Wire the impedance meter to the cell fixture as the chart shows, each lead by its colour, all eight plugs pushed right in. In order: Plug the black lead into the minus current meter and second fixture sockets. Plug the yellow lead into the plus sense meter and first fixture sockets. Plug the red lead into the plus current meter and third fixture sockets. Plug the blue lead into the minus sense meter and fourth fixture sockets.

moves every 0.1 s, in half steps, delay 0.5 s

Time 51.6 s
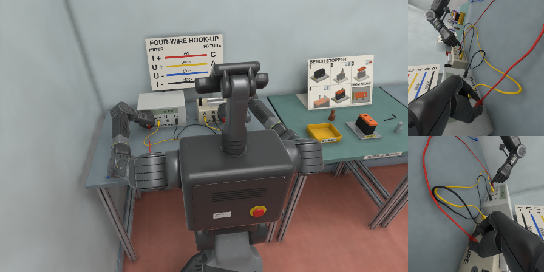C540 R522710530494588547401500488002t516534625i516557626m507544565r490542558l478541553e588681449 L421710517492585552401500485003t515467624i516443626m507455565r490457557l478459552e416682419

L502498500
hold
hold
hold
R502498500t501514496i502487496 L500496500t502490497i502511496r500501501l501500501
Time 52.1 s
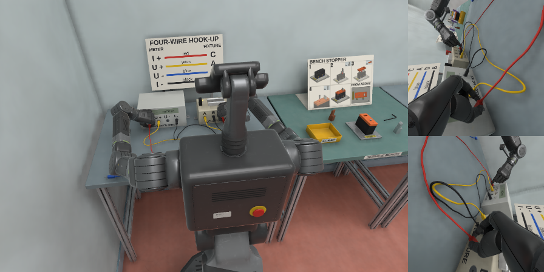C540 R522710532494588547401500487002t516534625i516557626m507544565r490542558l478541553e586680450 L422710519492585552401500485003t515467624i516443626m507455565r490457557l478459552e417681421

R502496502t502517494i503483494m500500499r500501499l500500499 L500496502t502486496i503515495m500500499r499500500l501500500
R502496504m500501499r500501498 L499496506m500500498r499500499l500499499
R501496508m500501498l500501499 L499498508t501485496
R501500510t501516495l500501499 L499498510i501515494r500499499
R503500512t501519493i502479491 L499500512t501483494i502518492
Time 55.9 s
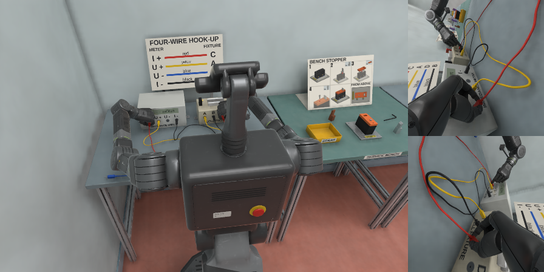C540 R522710536494588548401500487002t514534624i516559627m507545563r489544556l478542551e584678452 L421710523492585552401500485003t514467624i516442626m507454562r490457555l478458550e418678424

R537444444500516500500t501494500i499508499m500499507r500499505l501498505 L491444441500482500500t501505500i500493500m500501505r500502507
R551448430500536500500i499503500m500500506r500499503l500500504 L487448424500464500500m500502505l499499504
R564456421500550502500i500499500m500500506r501497504 L482456413500450500500m500502505r500500504l500501504
R570464416500556502500m500500502r500499504l500500502 L477464409500446500500m499499503r500500502l500501504e470536410
R574476418498558502500m499500502r500500504 L475472408500446500500m499500502r500500502l501501503e478530415
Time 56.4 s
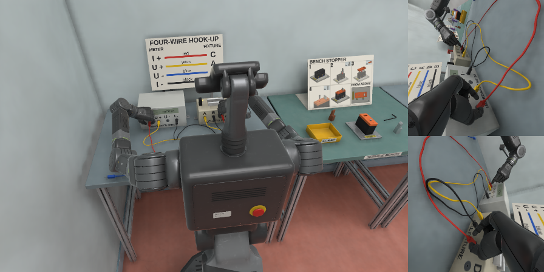C540 R523705534494588548401500487011t515529624i516565626m507544564r490542557l478541552e586678452 L420705520492585551401500484013t514473624i515435625m507455565r490458558l479459552e417678422

R578484421498558500500m499500502r500500502l501500501e551524444 L473480406498444500500m500500502r500500502e484528415
R580490421498558500500r500500502l501500501 L471488408498444498500m500500502
R580494421498558500500r500500501 L469494408500444498500m500500502
R582500421498560500500 L467498407500444500500
R582504423498558500500l500499501 L465500407498444502500e508522434
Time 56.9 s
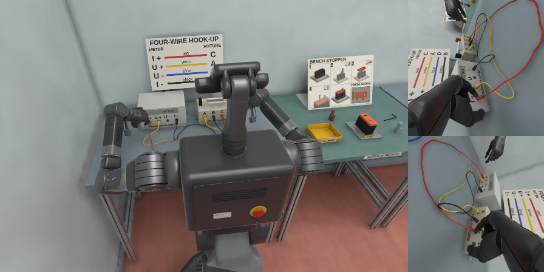C540 R538694515511587547403499523017t515524624i515570625m507543572r490540564l478540557e604684441 L415694500474585546413500450018t515476624i515430625m506456571r490459564l478461559e408687403

R583506425498558500500 L463506409498444500500e515524439
R585510426498558500500 L463512409498442500500e521526442
R585516428498558498500 L462516411498442500500e525524445
R585520430498558498500 L462518413498444500500e528522449
R580524435496556500500 L463524419498446500500e532520451
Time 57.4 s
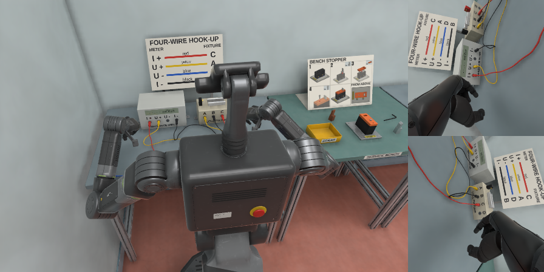C540 R559692495532588536427499568017t515524624i515570625m506543574r490540566l479540559e616689426 L406692475456585528447501415017t515476624i515430625m506457574r490459566l479461560e405693382

R569528446496548500500 L468528432496454500500e531520459
R553530460498536498500 L476530451496466500500
R535532474498520498500 L483532470498480500500
R520524488 L490524485
R508514497 L497514494
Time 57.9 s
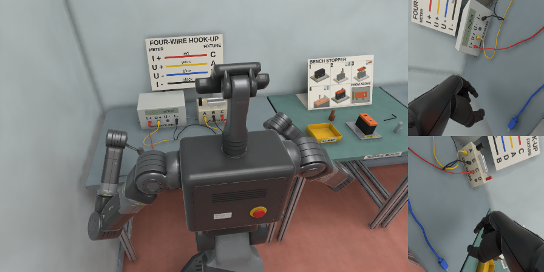C540 R581696475544588516468498595017t515524624i515570625m506543574r490540566l478539559e625691412 L396696451449586504494501400017t515476624i515430625m506457574r490459566l479461560e411699366

L500504500
hold
hold
hold
hold
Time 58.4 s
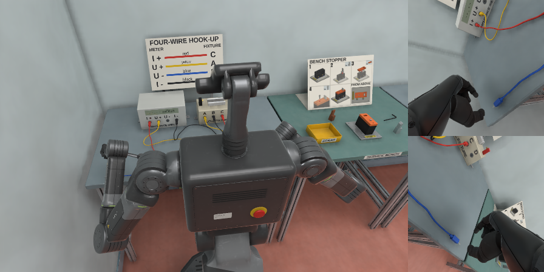C540 R591702467547588506489499599017t515524624i515570625m506543574r490540566l478539559e630691400 L392702441449586493515501401017t515476624i515430625m506457574r490459566l479461560e418703357

R500500504 L499500506
hold
R498500504
L500500502
R500500502
hold
R502506500 L500506500
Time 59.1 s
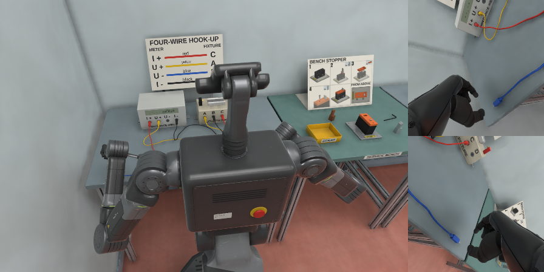C540 R592702467547588505489500599017t515524624i515570625m506543574r490540566l478539559e630691399 L392703441449586493515500401017t515476624i515430625m506457574r490459566l479461560e418703357

R502516500 L500516500
R500528500500498500500 L500528500
R500540500500496500500 L502538502500502502500
R500550500500496500500 L500548500498504502500
R502554500500496500500 L500554500
R500550502 L500550500500502500500
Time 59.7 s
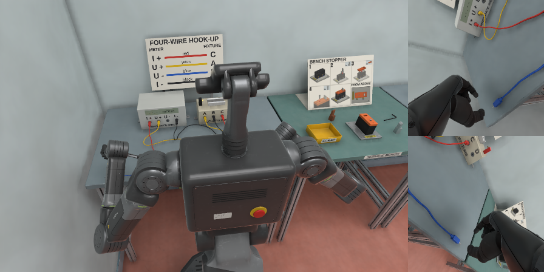C540 R591703467547588505489500599017t515524624i515570625m506543574r490540566l478539559e630691399 L392704441449586493515500401017t515476624i515430625m506457574r490459566l479461560e418703357

R500540502 L502540502
R500528502 L500528502
R500516502 L500516502
R500508502 L500508502
R500504502
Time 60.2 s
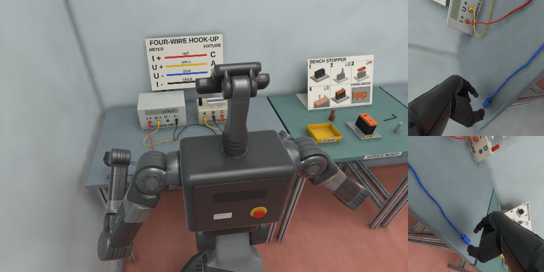C540 R592715467547588507486500599017t515524624i515570625m506543574r490540566l478539559e631692392 L392715441448585493513499401017t515476624i515430625m506457574r490459566l479461560e422704352

L500502502
hold
hold
R498500502t500502500i500498500 L498500504t500499500i500502500
R496500502t500505500i500495500 Lt500496500i500505500
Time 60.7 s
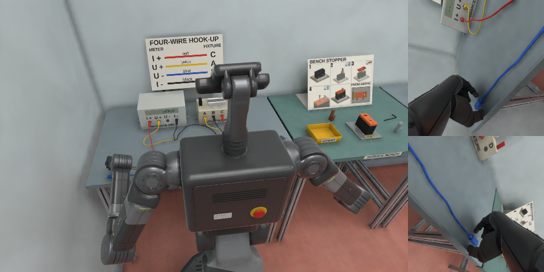C540 R592720467547588507486500599017t515524624i515570625m506543574r490540566l478539559e630693389 L392720441448585493513500401017t515476624i515430625m506457574r490459566l479461560e425705349

Rt500505500 L498502504
R500502502t500505500i500495500 L502502502t500496500i500505500
R502502502t500504500i500495500 Lt500497500i500505500
Rt500504500i500495500 Lt500497500i500505500
Rt500505500i500494500 Lt499497500i500506500
Rt500505500i500494500 Lt500497500i501506500
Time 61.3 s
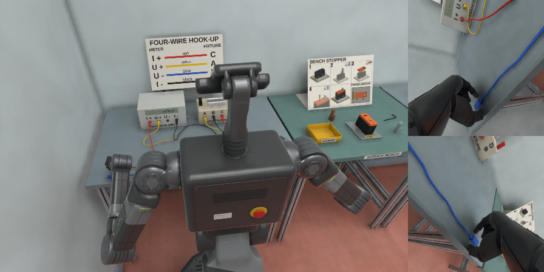C540 R591720467547588507486500599015t515526624i516568626m506543574r490540566l478539559e630693389 L391720441449585493513500401015t515475624i515432625m506457574r490459566l479461560e425705349

Rt500505500i501493500 Lt500496500i501506500
Rt500501499i500496499 Lt500496500i501507499
Rt501506498i502491497m500500499r500500499l501500499 Lt500499500i500504499
R502502502t501512496i502487495m501500497r500500497l501500497 Lt500495498i501508497m500500499r500500499l500500499
Rt502516495i503485494 Lt501489496i502513495m500500497r500500497l500500497
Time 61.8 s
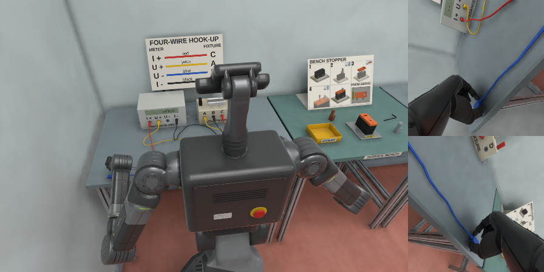C540 R591721467547588507486499599004t515533625i516561626m506543574r490540566l478539559e630693389 L392721441448585493513500401006t515469624i515439626m506457574r490459566l479461560e425705349

Rm500500497r500500497l501500497 Li502511496l501500497
Rm500500497r500500497l501501498 Lt501494498i501506498m500500497r500500497
R498496502i502485495m500500497l501501498 L502496502m500500497r500500497l501499497
R494482503m500500497r500500497l500500498 L505482505m500500497
R487464509500494500500t501512496i501488496m500500497l500500498 L515464512500504500500t501494499m500500497r500500497l500500498
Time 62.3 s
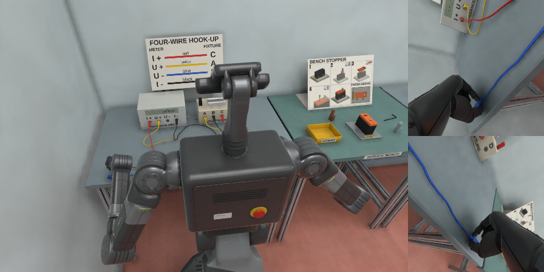C540 R591721467547588507486499599001t515534624i516558626m506544573r490540565l479539558e630693389 L392721441448585493513500401003t515468624i516443626m506457574r490459566l479461560e425705349

R474448517500480500500t501508498i501492498m500500497r500501497l500500498 L529448524500518500500m500500497r500499498l500499498
R463440526498466500500t501507498i501493498m500500497l500501499 L544440537500534500500
R449438536498454500500m500501498 L556438551500546500500
R440444545500450500500i501492497r499502499l500501500 L563442560500552500500t501492498i501507498m500499498r499499499
R435450553500446502500t501509497i502490496 L569450567500554500500t501491497i501509497r499499498l500499499
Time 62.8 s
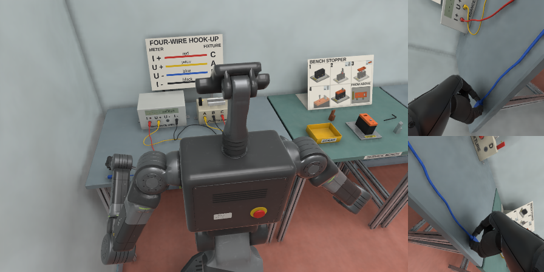C540 R591719467547588507486500599001t515535624i516558626m507544568r490540561l479540554e630693390 L392719441449585493513500401002t515468624i516444626m506456569r490459561l479460555e425705349

R435456559500446502500t501511496i502489496m500500499r500501499l500501499 L568456573500556498500t501490497i502510497m500499498
R436464563500446502500t501513496i502488496r500501499 L567464577500556498500t501488497i502512496m500500498r500499498l500500498
R434470565502446500500t502514496i502487496 L567468579500556498500t501487496i502513495l500500499e477480578
R434476567502444502500t502515495i502485495m500500499r500501499 L567474580500554498500t502486496i502514495
R436480567500446502500 L567480582500554498500
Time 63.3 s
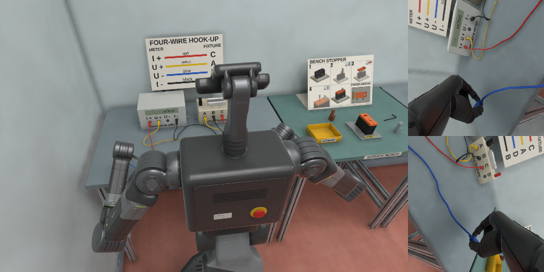C540 R581705474543588520457500590002t515535624i516558626m507545564r490541558l479541552e630690402 L404706451448585509483500401003t515468624i516444626m506456566r490458559l479459553e415701358

R437486571500446502500 L566484586502556500500
R437492573500444502500 L564490588502556498500
R441500575500444502500 L560498590502556498500e520484589
R443506576502446502500 L558504589502556498500e529484592
R447516576502446502500 L554514591502556498500e535482591
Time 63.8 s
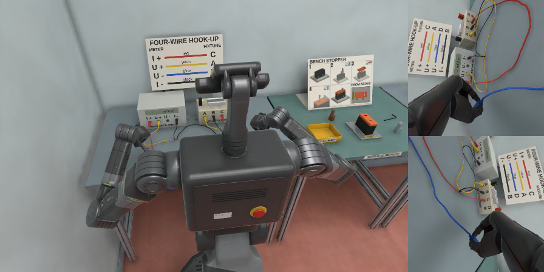C540 R563697490529588538421501561001t515535624i516558626m507545563r490543557l478542551e626686418 L421697471458586531440499420002t515467624i516444626m506455563r490457556l478458551e407696377

R449526574502450502500 L550522589500550498500
R458536567502462500500 L541534581500536498500
R469542557502476500500 L528542568502522500500
R481544544500488500500 L518544552
R488540535 L507540539
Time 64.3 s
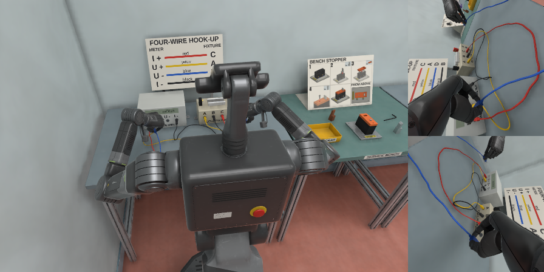C540 R547695509509588546402501517001t515535624i516558626m507545563r490543556l478542551e616682435 L437696494477585547409499458002t515467624i516444626m506455563r490457556l478458551e410690399

R492530529 L502532530
R495518524502500500500 L499520526t502487496i502513495
R498508518t502514496l500500499 L498508518t502488496i502511495m500499499
R499502512t502509497i502490496 L499502510t501493498i501507498
Rt501506498i501493497 L502498504t501494498i501505498m500500501
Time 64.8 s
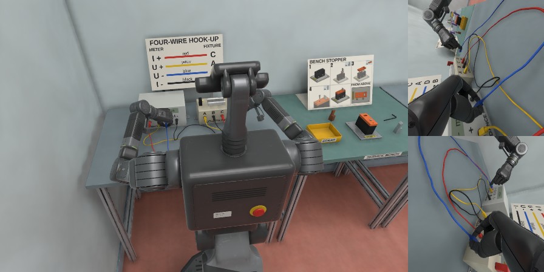C540 R536705526494588547401500488001t515536624i516558626m507545563r490543556l478542551e601679445 L446705514492586551401500485002t515467624i516444626m506455563r490457556l478458551e419686416

Rt501507498i501493498m500500501r500499501l501500501 Li501506498r500500501l501500501
L500498498
Rm500500502l501499502 Lm500501501
hold
hold
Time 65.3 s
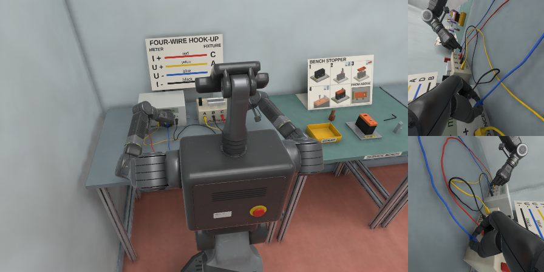C540 R535710532494588547401500487001t515535624i516558626m507545563r490543556l478542551e596679448 L446710520492585551401500485003t515467624i516444626m506454563r490457556l478458551e422685420

hold
R503496494 L501496494
hold
hold
hold
hold
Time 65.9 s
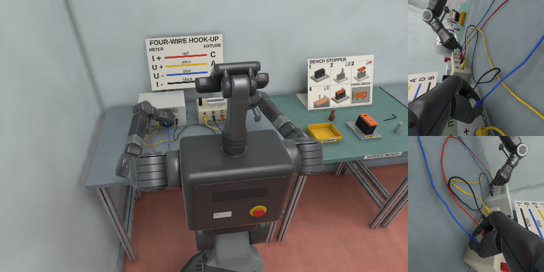C540 R535710532494588547401500488002t516535624i516558626m507545565r490542557l479541552e596679448 L446710520492585552401500485002t515467624i516443626m506456565r490457557l479458552e423685421

R498498502 L502496502
R498498504 L502496504
R497498506 L501498506
R499498508 L501498506
R499498508 L501498508
R499496506 L499498508
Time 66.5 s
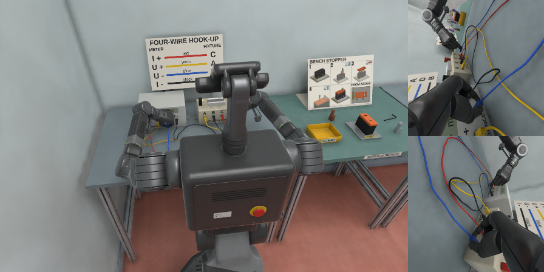C540 R535710532494588547401500488002t516535624i516558626m507545565r490542557l479541552e596679448 L446710520492585551401500484002t515467624i516443626m506456565r490457557l479458552e422685420

R500496504
hold
hold
hold
Rt500511497i502488496 L500496500t501490497i502510496l500501501
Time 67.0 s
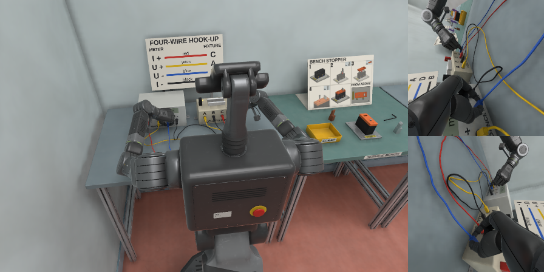C540 R534710534494588547401500488002t516535624i516558626m507545565r490542557l479541552e595678449 L446710522492585551401500484002t515467624i516443626m506456565r490457557l479458552e423684422

R502498502t501515495i503485494m500500499l500501500 L500496502t501487496i502514495l500501500
R501496506i503484494l500501499 L500496504t501486496m500499499r500500499l500500499
R499496508t501515495m500500498r500501499 L497498506
R499498510t501517495i502483494 L497498510m500499498
R501500512t501520493i503480492 L496498514t502484494i503517493
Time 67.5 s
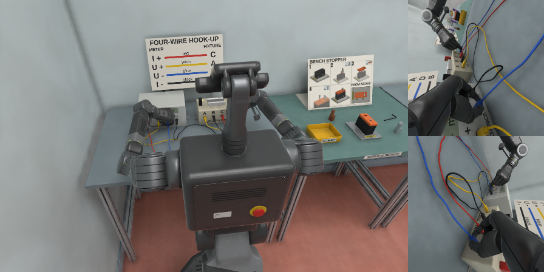C540 R534710534494588547401500488002t516535624i516558626m507545565r490542557l479541552e594678450 L446710523492585552401500484002t515467624i516443626m506456565r490457557l479458552e424684423

R500500514t501523491i504477490 L496500516t502481493i504520492r500499499
R500500516t501525489i504474488 L496500516t502478491i504522490
R500500516t501528488i504472486l500500499 L496500516t502475490i505525488
R500500518t502530486i506469484 L496500518t502473488i505528486
R500502520r499500499 L496500520t502472488i505529485
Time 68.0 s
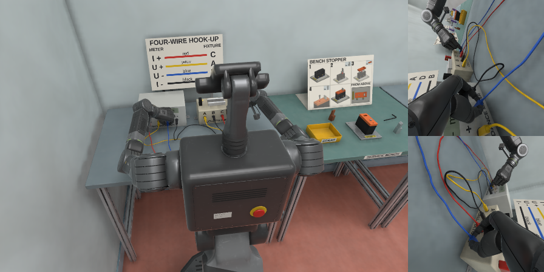C540 R534710536494588547401500487001t516535624i516558626m507545563r490543557l478542552e593677451 L446710524492585551401500485002t515466624i516444626m506455563r490457557l478459551e424683424

R500502520 L496502518
hold
hold
L496502514
hold
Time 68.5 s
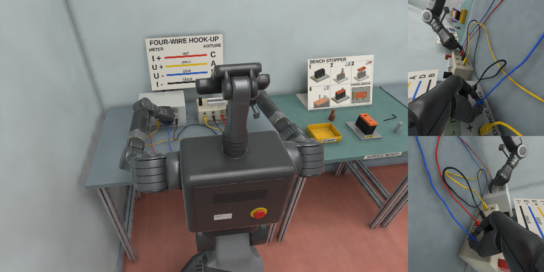C540 R534710538494588547401500487000t517536624i516557626m507545563r490543556l478542551e590675452 L446710526492585551401500485001t516466624i517444626m506455563r490457556l478459551e426681427

hold
R501502510 L497502508
R502502504 L498500504
R502500500 L498500500
R502500498 L498500498
R502500498 L498498496
R502500496 L498498496
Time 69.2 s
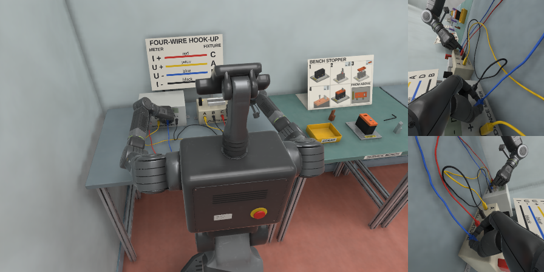C540 R534710538494588547401500487000t517536624i516557626m507545563r489543556l478542551e589674453 L446710527492586551401500485001t517466624i517444626m506455563r490457556l478459551e426680428

R503498494 L498498496
L499498494t502479492i504522490l500499499
Rt502523491i505475489 Lt501482494i503519492
Rt500514495i503483494m500501499 Lt501488496i502513495
Ri503484494 Lt502485494i503517493
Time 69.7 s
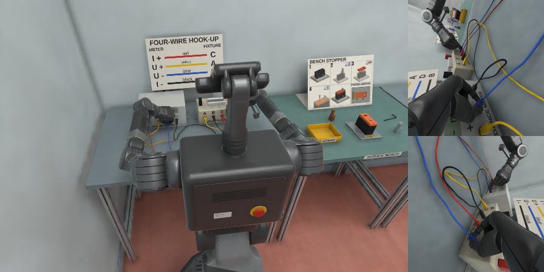C540 R534710538494588547401500487000t516536624i516557626m507545563r489543556l478542551e591675452 L446710526492585552401500485001t516466624i517444626m506455563r490457556l478459551e425681426

Rt501514495 Lt503481493i504520491
Lt503479492i504523490
Lt503476490i505526488
Rt502516495i503482493 Lt504473489i506528486
Rt501508498i501491497 Lt502486495i502515494
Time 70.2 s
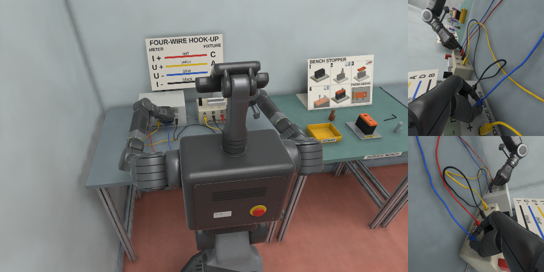C540 R534710538494588547401500488001t515536624i516558626m507545563r489543556l478542551e592676451 L446710526492585552401500485002t515466624i516444626m506455563r490457556l478458550e425682425

R500498498t500501500i499500500 L500496498t500501500i499500500
Rt500499500i500501500 Li500499500
Rt500499500i500501500 Lt500502500i500499500
R500492496t500498500i500502500 L500492496t500502500i500499499
R501480490t500497500i500502500 L501482492t501503500i500498499
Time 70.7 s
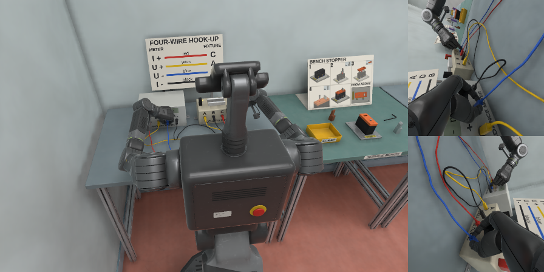C540 R534710538494588547401500488001t514535624i517558626m507546562r489543556l478542551e592676451 L445710526492585552401500484001t514465623i516444626m506455563r490457556l478458550e425682425

R500462482t500492499i499508499m500500503r500499504l500499503 L500464484t501508500i499489499m500502503r500502503l500500502
R495442471t501492500i499509499m500499505 L501446474i499488500m500501504r500501503l501502505
R489422458t501494500i499507499m500499506r500498507l501498506 L501428462t500504501i499492500m500501508r500502506l501503506
R477408443m499498507r500500504l501499504 L498414447i500498500r500501503l500501503
R466406429r500501503l500500503 L494408435i500501500m500500503l500500502
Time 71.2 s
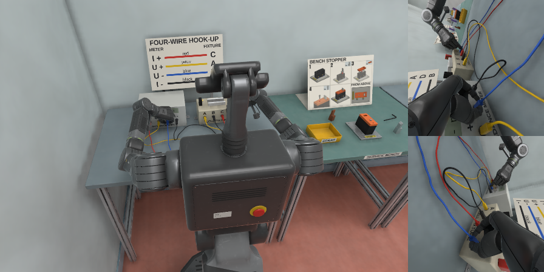C540 R534709537494588547401500487005t514533625i516561626m507546562r489543556l478542551e592676451 L445709526492585551401500484006t514468624i516441626m506455563r490457556l478458550e425682425

R457412422i500499500m500500502r500500502l500500502 L491410426m500500502r500500502l500500502
R455424422i500499500m500500502 L491420426m500500502
R456440430m500500502 L490436432t500501500r500500502
R462454443r500499501l501500501 L493452443m500500502r500500502l501500501
R472468460m500500502l501500501 L493466457m500500502r500500502
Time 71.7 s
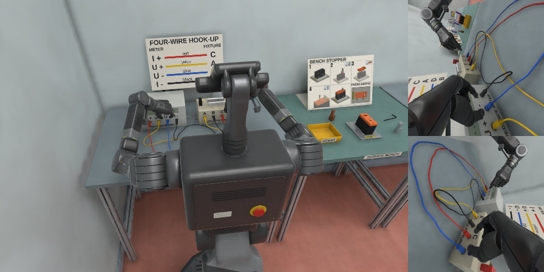C540 R531692528494588548401500488017t515525624i515570625m506544570r490541563l478540557e597674451 L445693517491585552401499484017t515475624i515430625m507456571r490459561l478460556e419681422

R485482476r500499501 L497480473
R493490487 L499488488r500501501l500501501
Lr500501501
hold
hold
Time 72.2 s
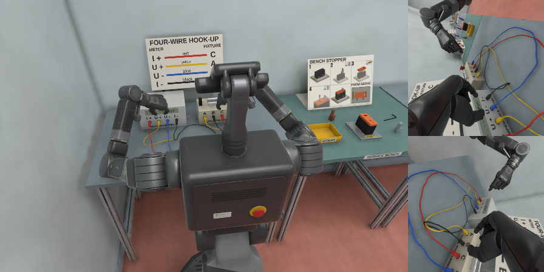C540 R521676511494588548401500488017t515524624i515570625m506543573r490541565l478539559e598672452 L443676501491585552401499484017t515476625i515430625m507457573r490459564l479460558e410679415

hold
hold
L502498498
hold
hold
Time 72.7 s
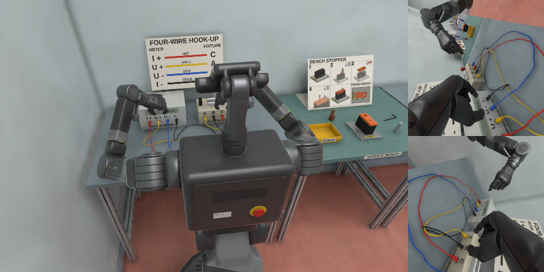C540 R519675509494588547401500488017t515524624i515570625m506543574r490540566l479539559e597672452 L442675498491585552401500484017t515476625i515430625m507457574r490460566l479461559e409678414

hold
hold
hold
hold
hold
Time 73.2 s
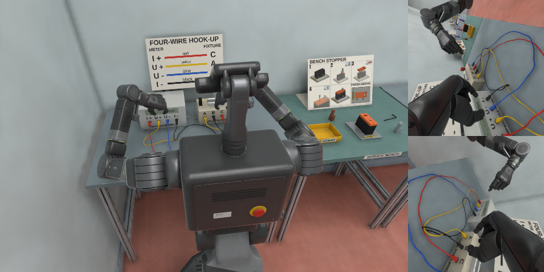C540 R519675509494588547401500488017t515524624i515570625m506543574r490540566l479539559e597672452 L442675498492585552401500484017t515476625i515430625m507457574r490460566l479461559e409678414

done
